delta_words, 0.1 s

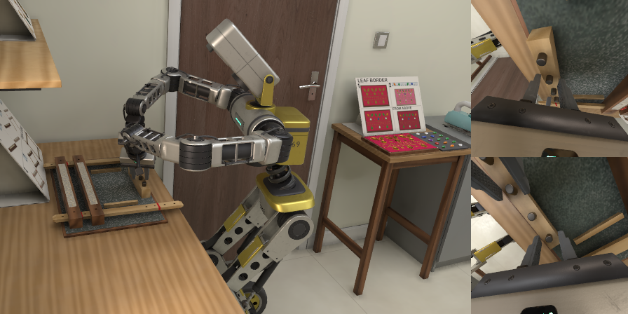R -305 739 1594, 0 99 -12, -100 0 -2, 34. L -264 738 1499, 0 89 46, -100 1 -1, 34. Base. Camera 798, 4 39 92, 100 -9 0

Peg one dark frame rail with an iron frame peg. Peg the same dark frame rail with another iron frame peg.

R right 0 close 34 L right 0 close 34 B500500500
